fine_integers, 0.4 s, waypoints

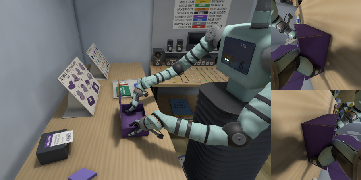R 589 -148 22, 71 -9 -70, 5 100 -8, 4, tips 11 30 104, 18 46 104, 6 46 105. L 587 58 24, 70 10 -71, -6 100 8, 4, tips 11 -30 103, 18 -47 104, 4 -47 104. Base. Camera 601 625 590, -8 -87 -48, -100 10 -2
58925,-14839,2183,125,23522,-1209,428,1107,2950,10357,1784,4633,10385,650,4642,10498,58679,5815,2362,-280,23579,1244,433,1066,-2988,10345,1839,-4654,10415,372,-4707,10376,0,0,0

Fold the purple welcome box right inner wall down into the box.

58867,-14961,3810,11,24651,-411,952,1131,2633,10388,1808,4962,10423,773,4942,10525,58573,5955,4110,-88,24629,432,998,1063,-2644,10376,1889,-4979,10457,371,-5052,10413,1,-8,3
